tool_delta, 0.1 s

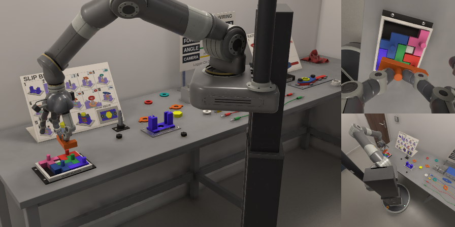R -403 638 1368, 1 100 4, -73 -2 68, 10, tips 0 -18 175, 30 95 176, 0 15 178, -30 98 175. Base. Camera 1582, 0 38 93, 100 1 0

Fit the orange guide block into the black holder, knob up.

R549497518500502492490t500505498i500500500m500492497r500500500 B500500500
